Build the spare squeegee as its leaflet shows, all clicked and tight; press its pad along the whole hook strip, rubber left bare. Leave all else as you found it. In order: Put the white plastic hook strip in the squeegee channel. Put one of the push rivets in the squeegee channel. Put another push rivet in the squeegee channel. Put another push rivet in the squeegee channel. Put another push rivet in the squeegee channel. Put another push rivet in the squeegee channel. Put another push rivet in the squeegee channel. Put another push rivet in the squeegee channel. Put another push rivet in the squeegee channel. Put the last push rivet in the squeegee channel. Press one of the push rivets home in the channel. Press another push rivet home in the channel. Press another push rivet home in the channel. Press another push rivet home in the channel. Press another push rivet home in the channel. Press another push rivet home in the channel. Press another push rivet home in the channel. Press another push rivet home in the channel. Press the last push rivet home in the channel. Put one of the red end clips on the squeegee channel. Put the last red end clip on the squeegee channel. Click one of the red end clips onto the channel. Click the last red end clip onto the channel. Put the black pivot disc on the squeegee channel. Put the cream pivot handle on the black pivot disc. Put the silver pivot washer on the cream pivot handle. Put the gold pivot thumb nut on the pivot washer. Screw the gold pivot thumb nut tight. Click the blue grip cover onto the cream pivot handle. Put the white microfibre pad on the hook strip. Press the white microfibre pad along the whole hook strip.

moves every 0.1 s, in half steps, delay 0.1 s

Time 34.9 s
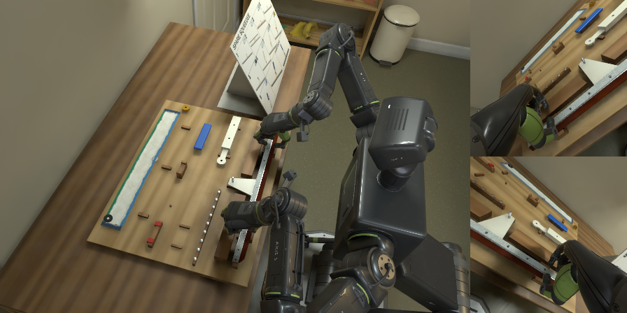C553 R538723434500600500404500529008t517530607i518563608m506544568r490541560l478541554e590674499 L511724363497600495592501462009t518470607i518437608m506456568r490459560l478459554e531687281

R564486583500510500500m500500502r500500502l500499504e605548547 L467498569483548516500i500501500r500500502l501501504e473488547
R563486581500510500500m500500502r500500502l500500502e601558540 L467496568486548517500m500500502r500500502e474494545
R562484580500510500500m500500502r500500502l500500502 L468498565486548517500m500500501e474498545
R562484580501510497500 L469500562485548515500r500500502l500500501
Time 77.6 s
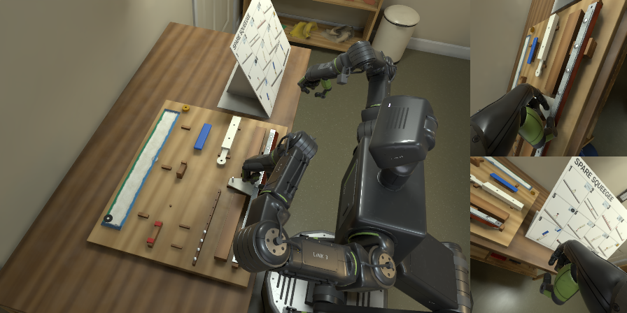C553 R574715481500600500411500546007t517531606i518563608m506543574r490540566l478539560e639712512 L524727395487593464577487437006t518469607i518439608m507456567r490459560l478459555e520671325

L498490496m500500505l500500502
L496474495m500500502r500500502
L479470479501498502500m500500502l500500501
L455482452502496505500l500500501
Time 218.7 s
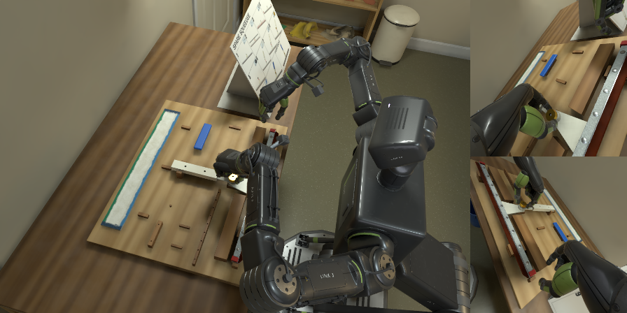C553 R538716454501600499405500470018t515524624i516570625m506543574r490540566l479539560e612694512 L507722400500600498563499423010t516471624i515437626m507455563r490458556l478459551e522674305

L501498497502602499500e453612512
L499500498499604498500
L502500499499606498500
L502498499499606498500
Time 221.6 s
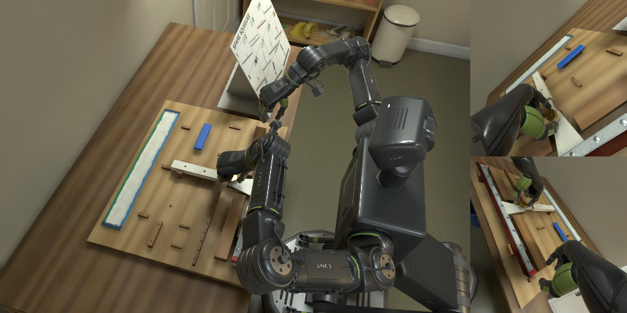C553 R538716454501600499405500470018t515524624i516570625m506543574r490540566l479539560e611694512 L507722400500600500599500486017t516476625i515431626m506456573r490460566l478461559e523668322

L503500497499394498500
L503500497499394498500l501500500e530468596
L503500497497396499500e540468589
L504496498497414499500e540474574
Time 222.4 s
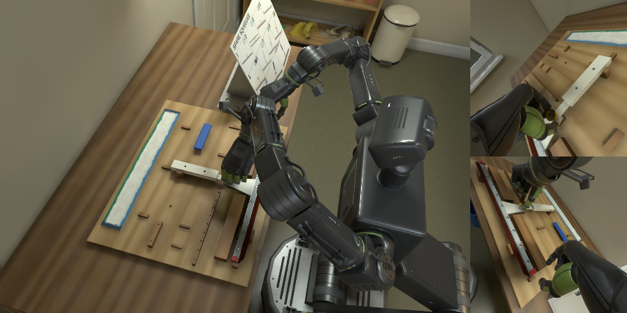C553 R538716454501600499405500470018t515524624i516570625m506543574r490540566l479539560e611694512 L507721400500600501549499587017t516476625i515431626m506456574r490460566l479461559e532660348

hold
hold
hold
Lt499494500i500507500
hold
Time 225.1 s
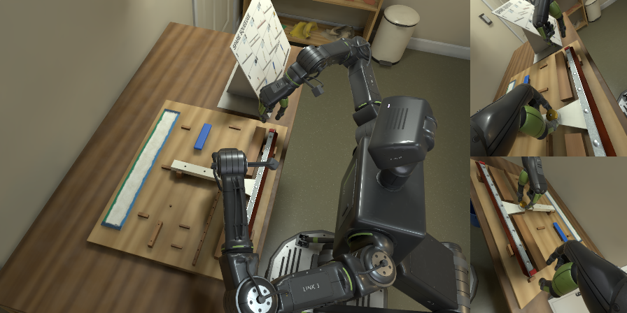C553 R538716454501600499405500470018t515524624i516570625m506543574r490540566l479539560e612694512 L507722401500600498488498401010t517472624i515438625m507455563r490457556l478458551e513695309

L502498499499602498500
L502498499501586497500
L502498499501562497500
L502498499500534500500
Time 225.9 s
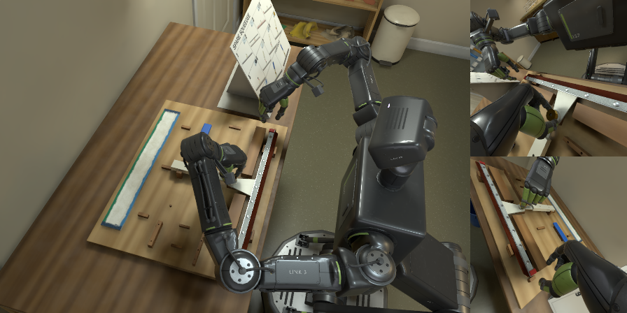C553 R538716454501600499405500470018t515524624i516570625m506543574r490540566l479539560e611694512 L507722401499600500422499437010t517471624i515438625m507455563r490457556l478458551e509700324

L502496499497496499500t500496499i501504499
L502496499497490499500t500501500i500499500
L499498498500474500500t500503500i499497500e504490474
L498498496501454502500t500505500i499496500
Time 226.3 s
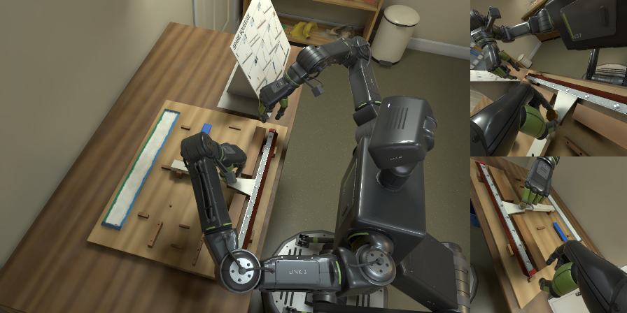C553 R538716454501600499405500470018t515524624i516570625m506543574r490540566l479539560e611694512 L507722401500600499425499434012t517473624i515436626m507455563r490457556l478458551e509700323

L498498496501424502500
L500500496501398502500t500502500
L500498496503390501500t499500500i500498499m500501504r500502504l500501503e530454425
L504498498503392501500t499499500r500501503e546410440
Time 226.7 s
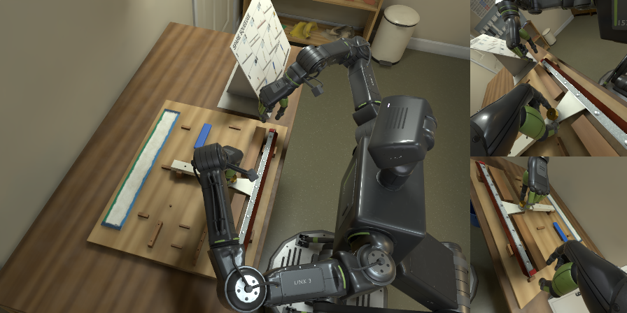C553 R538716454501600499405500470018t515524624i516570625m506543574r490540566l479539560e612694512 L506722401499600498468498405018t517477624i515432626m507455562r490457556l478458551e512697311

L502498499503398501500m500501508r500502507l501502506e552392464
L501496497503404501500t499499500m499500505r500501504l500501503
L500498496502406499500m499500504r500500504e535422515
L501500497500402500500m500500502r500500502l500500502
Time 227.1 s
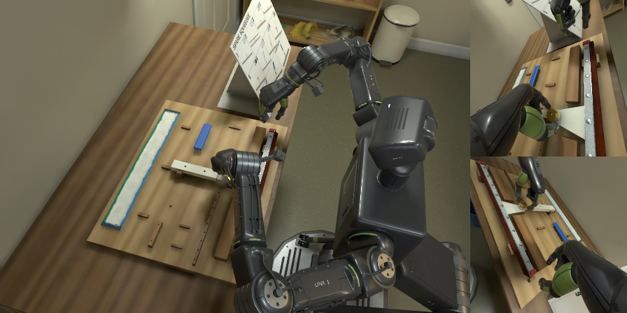C553 R538716454501600499405500470018t515524624i516570625m506543574r490540566l479539560e611694512 L506722400499600498543499410017t516476624i515431625m507456570r490459562l478460556e521678303

L501498497500398500500m500500502r500500502
L502498499500392500500m500500502r500500502e528432582
L501496497500386500500m500500502r500500502l501500502
L501496497500382500500m500500502r500501501e532448611
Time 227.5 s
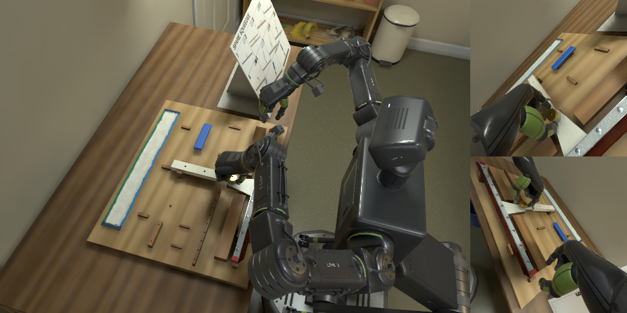C553 R538716454501600500405500470018t515524624i516570625m506543574r490540566l479539560e611694512 L506722400501600499596499473017t515476624i515430625m506456572r490459565l478460558e529660320

L501498497500382500500r500501501
L504498498500382500500
L504500498499386498500e527490604
L504500498499408498500
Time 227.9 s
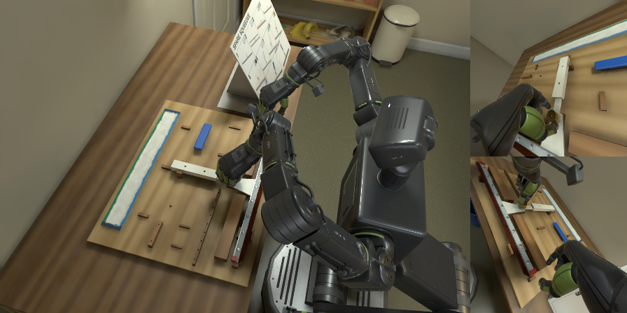C553 R538716455501600499405500470018t515524624i516570625m506543574r490540566l479539560e611694512 L507721400500600501583499556017t515476624i515430625m506457574r490460566l479461559e535655342

L504498500499434498500
L504498498499464498500
L501498497
L501500497500498500500
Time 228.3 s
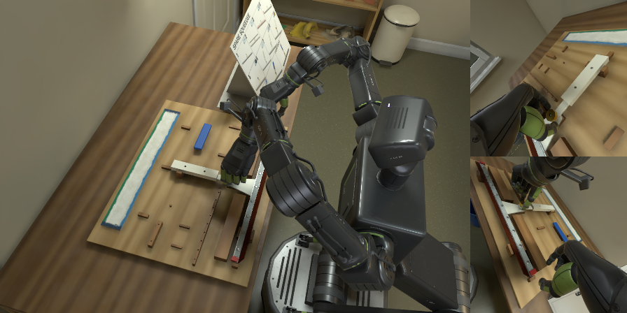C553 R538716454501600499405500470018t515524624i516570625m506543574r490540566l479539560e611694512 L507721400500600500553500585017t515476624i515430625m506457574r490460566l479461559e536656349

hold
hold
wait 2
Lt500495500i500504500
hold
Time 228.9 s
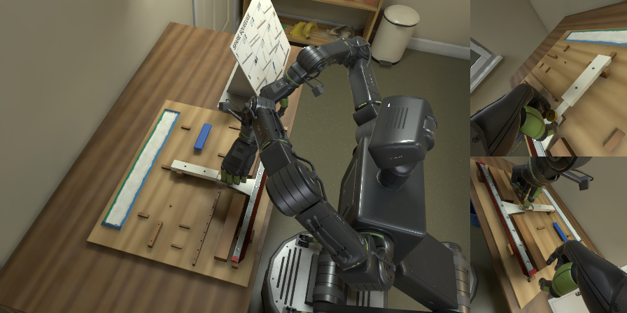C553 R538716454501600499405500470018t515524624i516570625m506543574r490540566l479539560e611694512 L507722400501600500552500585017t515476624i515430625m506457574r490460566l479461559e536656349

Lt500498500
Lt500501500i500504500
hold
Li500504500
Lt501494499i501504499r500500499
Lt501488497i501508497m500500497r500500497l500500498
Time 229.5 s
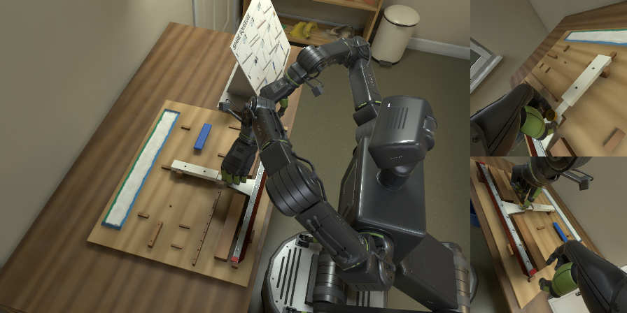C553 R538716454501600499405500470018t515524624i516570625m506543574r490540566l479539560e611694512 L507722400501600500553500585013t515474624i515436625m506457574r490460566l479461559e536656349

Lt501484496i502513496
Lm500500497r500500497l501500497
L499498498500512500500m500500497r500500497e506494495
L499498498500536500500m500500497r500500497l501499498
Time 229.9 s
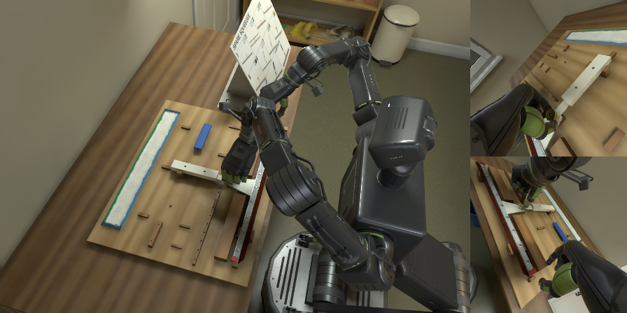C553 R538716454501600499405500470018t515524624i516570625m506543574r490540566l479539560e611694512 L507722400501600500555500583010t515472624i515436625m507456570r490460562l479460556e536655349

L498498496500566500500m500500497r500500497l500500498
L497498497500594500500
L497498499501610502500m500500497r500499497l500500498e484500406
L497498499503614501500
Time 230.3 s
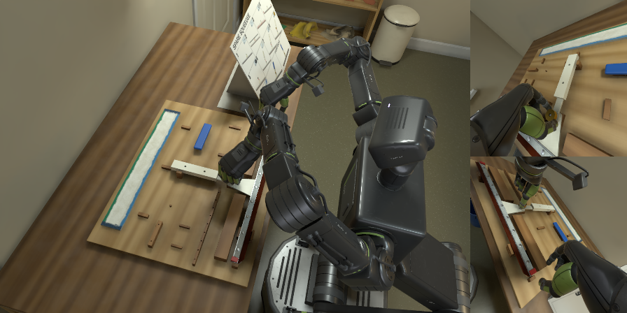C553 R538716454500600499405500470018t515524624i516570625m506543574r490540566l479539560e611694512 L507722400501600499590499544010t515472624i515437625m507456567r490460560l479460554e535654339

L497498499502616499500e471532390
L498500501500616500500m500499497r500499498l500499498
L498500501500612500500
L500498500502606499500e470568419
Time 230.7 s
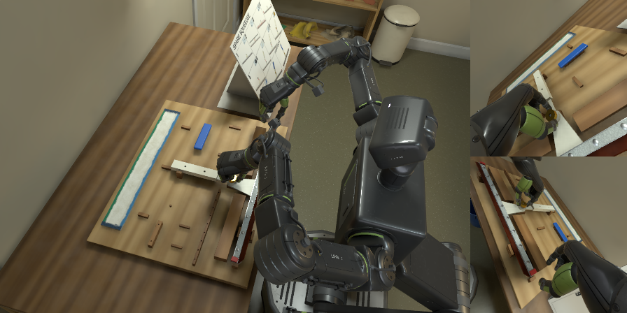C553 R538716454500600499405500470018t515524624i516570625m506543574r490540566l479539560e611694512 L507722400501600499592499461010t516472624i515437625m507456564r490459557l479459552e529661317

L500498500502600499500r499499499l500499499
L498498501502598499500e460592461
L498498501502596499500e445622485
L500498500502600499500e441638515
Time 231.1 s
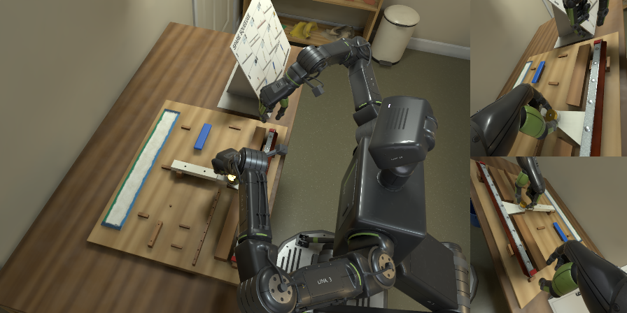C553 R538716454501600499405500470018t515524624i516570625m506543574r490540566l479539560e612694512 L507722401500600498541498409010t516472624i515437625m507455563r490458556l478458551e522677304

L499498498501606497500e451618542
L499500498499612498500
L502498499499616498500t497487496r500499500
L502498499499602498500e483518580
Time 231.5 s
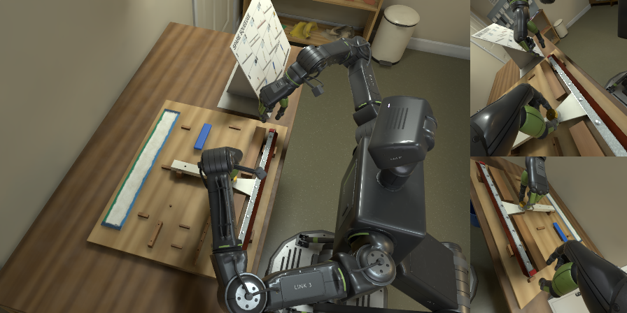C553 R538716454501600500405500470018t515524624i516570625m506543574r490540566l479539560e612694512 L507722400499600498463498407010t517471624i515437625m507455563r490458556l478458551e512700311

L502498499501580497500e492498565
L502498499499550498500
hold
hold
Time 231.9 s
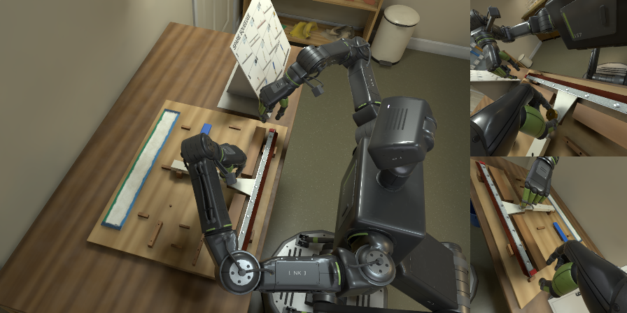C553 R538716454501600499405500470018t515524624i516570625m506543574r490540566l479539560e611694512 L507722401499600499423499436010t517471624i515436625m507455563r490457556l478458551e509701323

Lt497489497
L501498497499498498500t498495499i501506499
L501498497499492498500t500501500i500499500
L499498498500474500500t500502500i500498500
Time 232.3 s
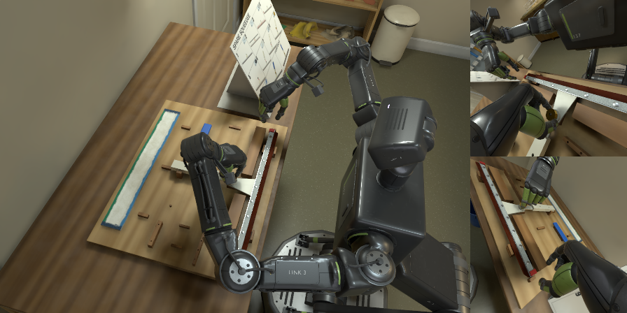C553 R538716454501600499405500470018t515524624i516570625m506543574r490540566l479539560e611694512 L507722401500600499424499435011t516472624i515435625m507455563r490457556l478458551e509701323

L499498498501452502500t500503500i500497500
L498498496501422502500
L500498496500396500500e519474421
L502498495500388500500t500501500i500499500m500501504r500502503l500501503e526454427
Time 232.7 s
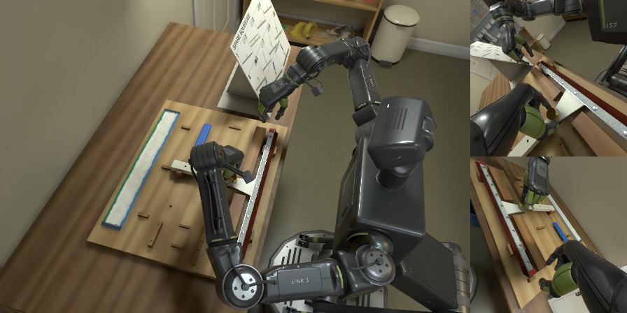C553 R538716455501600499405500470018t515524624i516570625m506543574r490540566l479539560e611694512 L506722401499600498459498409015t516474624i515433625m507455563r490457556l478458551e510701316

L503496497503392501500t499501500i500499500m500502507r500503504e539416441
L502498499503398501500t499501500i500499500m500502507r500502506l501502506e547394464
L503498497503400501500i500499500m500500505l501501503
L503498497500400500500m499499504l500500503
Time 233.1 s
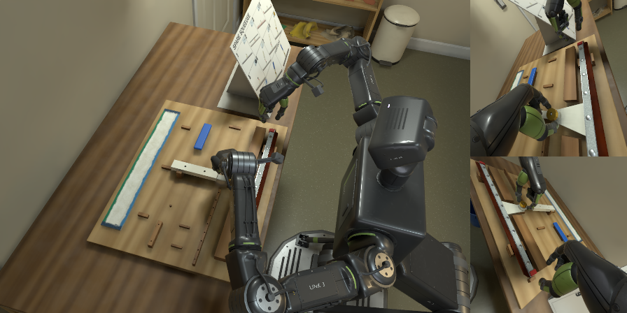C553 R538716454501600499405500470018t515524624i516570625m506543574r490540566l479539560e612694512 L507722400500600498545499411016t515475624i515431625m507457570r490460562l479460556e520681303

L501498497500400500500m499499503r500500502l500500502e523430542
L500498500500396500500m500500502r500500502
L502498499501390502500m500500502r500500502e524430583
L502496499501384502500r500500502l500500501
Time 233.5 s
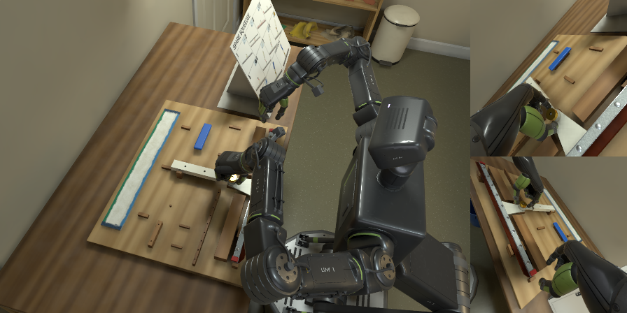C553 R538716454501600499405500470018t515524624i516570625m506543574r490540566l479539560e611694512 L507722400501600498590499457016t515475624i515431625m506457573r490460564l478460558e524670311

L501496497500382500500r500500502e527450609
L501498497500382500500e533460612
L502498499500382500500l501501501e534472610
L502498499499388498500
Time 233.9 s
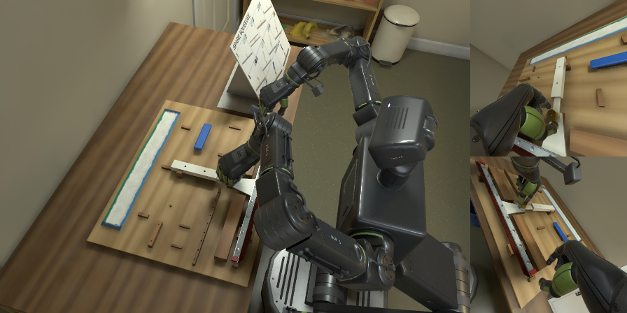C553 R538716455501600499405500470018t515524624i516570625m506543574r490540566l479539560e611694512 L507722400500600500591500541017t515476624i515431625m506457574r490460566l478460559e530659332

L504498498499408498500
L504500498499436498500
L502500499500468500500
L501498497500490500500
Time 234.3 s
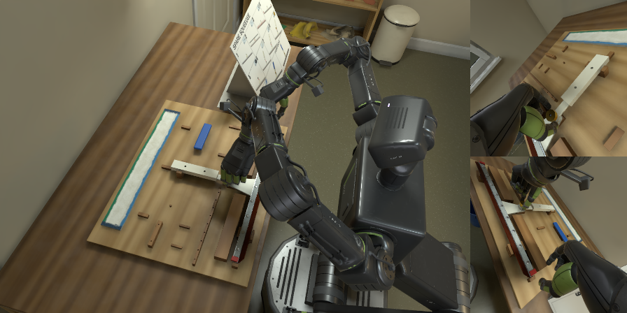C553 R538716454501600499405500470018t515524624i516570625m506543574r490540566l479539560e611694512 L507722400500600500552500586017t515476624i515431625m506457574r490460566l479461560e532659348

hold
hold
Lt500496500i500505500
hold
Lt500496500i500505500
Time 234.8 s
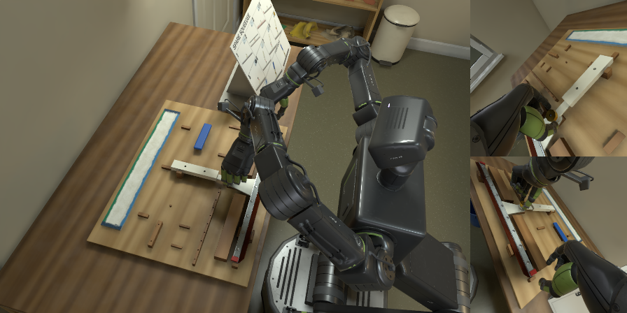C553 R538716454501600499405500470018t515524624i516570625m506543574r490540566l479539560e611694512 L507721400500600500550500586016t515475624i515431626m506457574r490460566l479461560e532659349

Lt500501500i500506500
Li500504500
Lt500494498i500506498m500500499r500500499l500500499
L502500499t501487497i502509497m500500497r500500497l500500498
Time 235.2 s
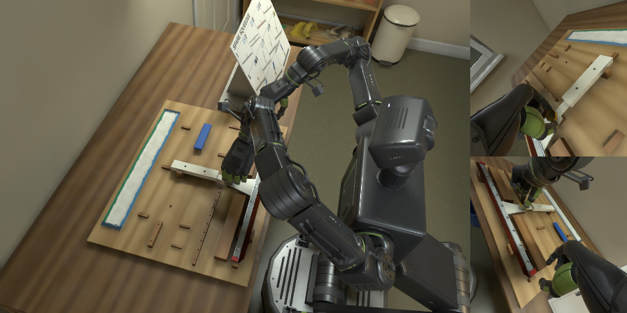C553 R538716454501600499405500470018t515524624i516570625m506543574r490540566l479539560e611694512 L507721400501600500550500586013t515475625i515436626m506457574r490460566l479461560e532659349

Lt501483496i502513496l501500497
L502498499500504500500i502513496m500500497r500500497
L499498498500524500500i502514495m500500497r500500497l501499497e503492488
L498498496500548500500m500500497r500500497
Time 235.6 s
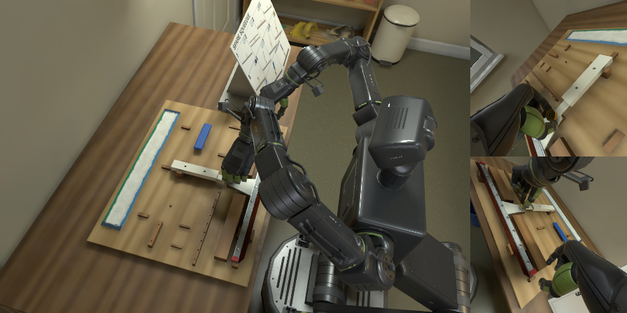C553 R538716455501600499405500470018t515524624i516570625m506543574r490540566l479539560e611694512 L507722400501600500553500585010t515472624i515437626m506457571r490460563l479461557e532658348

L498498496501574502500m500500497r500500497l500500498
L499498498503594501500i502513496m500500497r500500497l500500498
L499498498502602499500e486504414
L499498498500604500500m500500497r500499497l500499498
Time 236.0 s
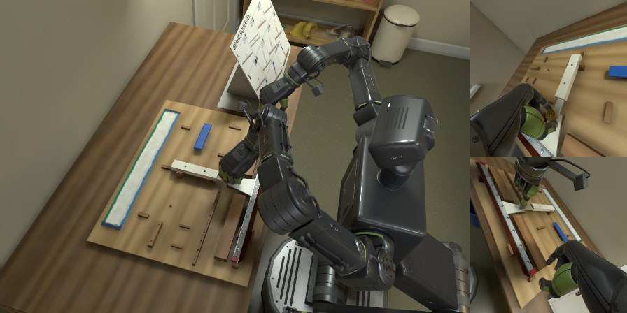C553 R538716454501600499405500470018t515524624i516570625m506543574r490540566l479539560e611694512 L507722400501600500587500549010t515472624i515437625m506456567r490460560l479460554e531658337

L500498500500604500500
L500500500500604500500e475544406
L500500500500604500500m500499498r500499499l500499499
L500498500502602499500
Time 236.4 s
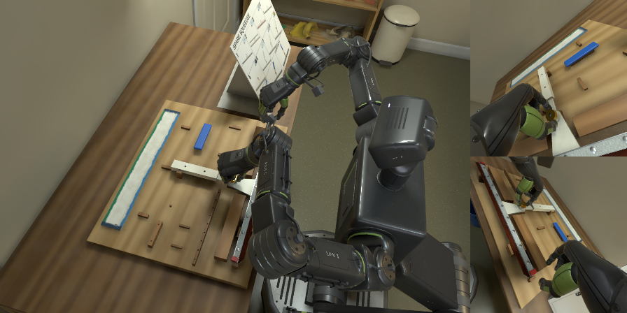C553 R538716454501600499405500470018t515524624i516570625m506543574r490540566l479539560e611694512 L507722400501600499594499465010t515472624i515437625m506456564r490459557l479459552e525667313

L500498500502600499500e480564435
L499500498502596499500r499499499
L502498499500596500500e463592477
L499498498500598500500e456602500
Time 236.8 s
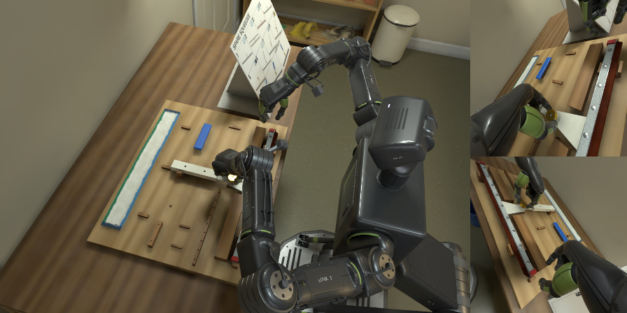C553 R538716454501600499405500470018t515524624i516570625m506543574r490540566l479539560e612694512 L507722401500600499546499411011t515472624i515437625m506455563r490458556l478459551e519683303

L498500496502602499500
L501500497502604499500
L502498499499604498500
L503498501497604499500
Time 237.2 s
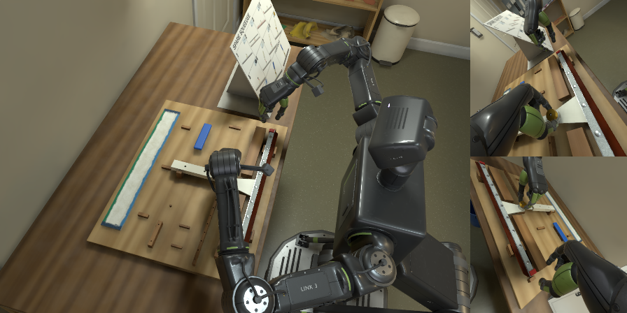C553 R538716454501600499405500470018t515524624i516570625m506543574r490540566l479539560e612694512 L507722400500600499482499402011t516472624i515437625m506455563r490458556l478459551e514695307

L502498499500588500500e484512573
L502498499500566500500
L502498499499540498500
hold
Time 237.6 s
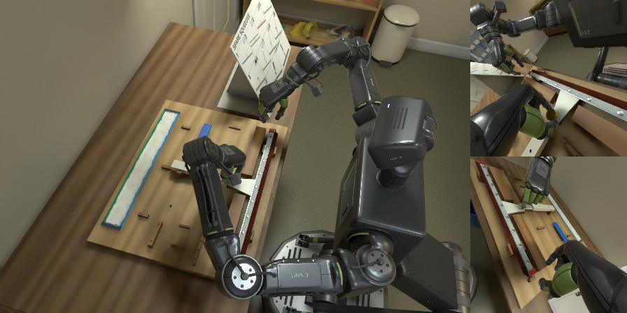C553 R538716454501600499405500470018t515524624i516570625m506543574r490540566l479539560e611694512 L507722400500600500427499431010t516472624i515437625m506455563r490458556l478459551e510699321

hold
L501498497498498501500t500488497i502512496r500499500
L501498497498492501500t500495499i501505499
L501498497500476500500t500501500i500499500r500501500
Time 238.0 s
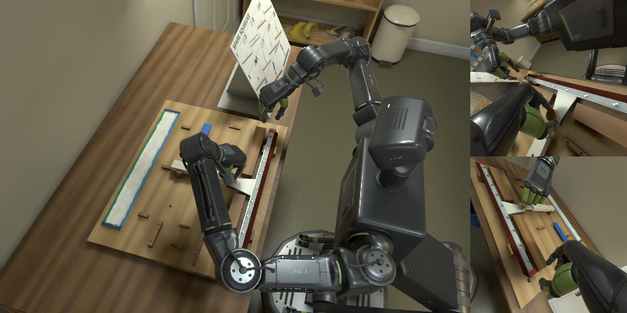C553 R538716454501600499405500470018t515524624i516570625m506543574r490540566l479539560e611694512 L507722401500600499423500436010t516472624i515436625m506455563r490458556l478459551e510699323

L499498498503456501500t500503500i500497500r500501500
L498498496503428501500t500504500i499496500e513486435
L500498496500406500500i500497500
L502498495502398499500t500501500i500497500m500501504r500501502l500501502
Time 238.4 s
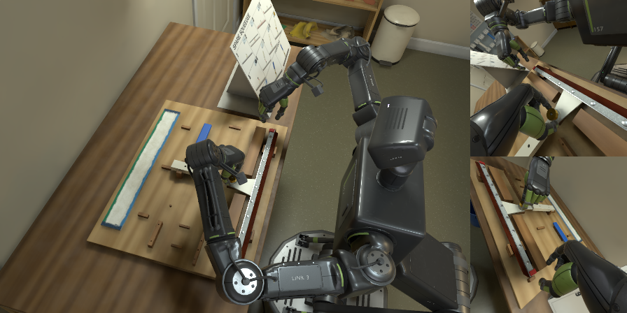C553 R538716455501600499405500470018t515524624i516570625m506543574r490540566l479539560e611694512 L507722401500600499448499415015t516474624i515433625m506455563r490458556l478459551e511698315

L501498497503396501500m500501507r500501506l500501504e529452443
L501496497502398499500m500501507l500501503e533434461
L504496498502402499500m500500506l501501505
L502498499500402500500m500500504r500500502
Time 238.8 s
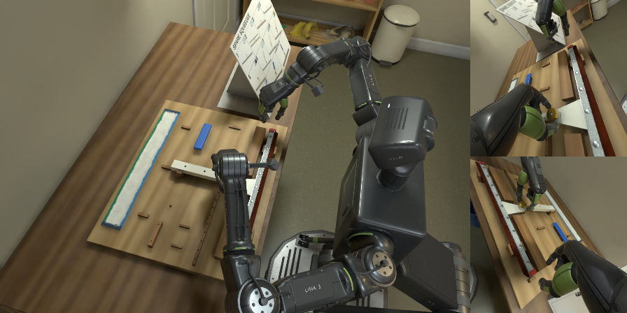C553 R538716454501600499405500470018t515524624i516570625m506543574r490540566l479539560e612694512 L506722400500600499521499402017t516475624i515430625m506457569r490459561l478460555e517688303

L502498499500402500500t499500500r500500502l501501504e520432530
L502498499502400499500m500500502r500500502l500500502
L501498497500394500500r500500502
L501498497500392500500r500500502e520436589
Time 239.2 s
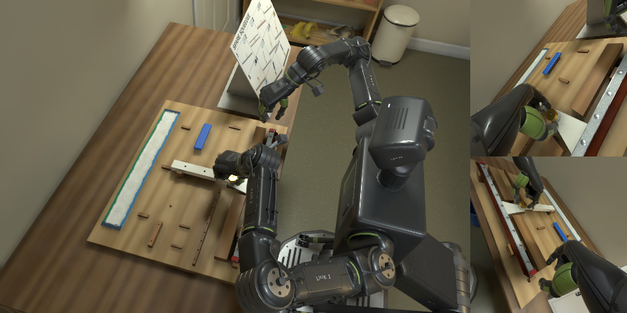C553 R538716454501600499405500470018t515524624i516570625m506543574r490540566l479539560e611694512 L507722400500600500586500449017t515476624i515430625m506457573r490459564l479461559e522671312

L502498499499392498500
L502498499499390498500e531448604
L501498497499390498500
L503498497497404499500
